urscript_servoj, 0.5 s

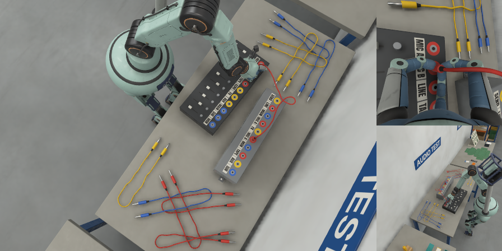R joints -17 24 131 128 28 -77, 427 241 916, 40 53 -74, 84 -55 6, 7, tips 0 -16 132, 9 7 130, -3 8 130. Torso joints 277. Base. Camera 433 -377 2143, -11 17 -98, 84 54 0
servoj([-0.2972, 0.4210, 2.2874, 2.2426, 0.4831, -1.3452])
rq_move(242)
set_thumb([0.000, -0.016, 0.132])
set_index([0.009, 0.007, 0.130])
set_middle([-0.003, 0.008, 0.130])
set_torso([0.277])
set_base([0.000, 0.000, 0.0000])

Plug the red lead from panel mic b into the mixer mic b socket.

servoj([-0.2765, 0.3521, 2.3245, 2.1651, 0.4819, -1.2792])
rq_move(195)
set_thumb([0.000, -0.027, 0.132])
set_index([0.021, 0.012, 0.131])
set_middle([-0.021, 0.014, 0.131])
set_base([0.000, 0.000, 0.0001])
